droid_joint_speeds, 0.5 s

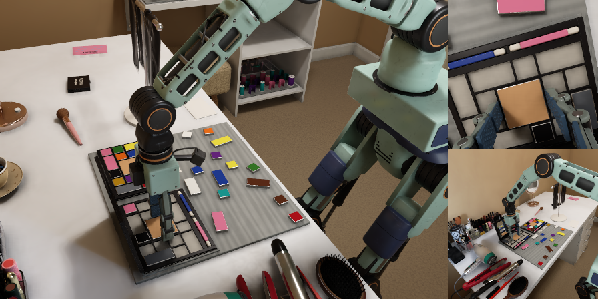R joints 2 64 4 68 -5 49 4, 647 7 39, -2 0 -100, 0 100 0, 62. Torso joints 367. Base. Camera 832 635 732, -37 -70 -61, -90 43 5

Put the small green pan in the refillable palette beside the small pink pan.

[0.01, -0.07, 0.00, 0.07, 0.00, 0.01, -0.01, 0.53, 0.000, 0.000, 0.000, 0.000]
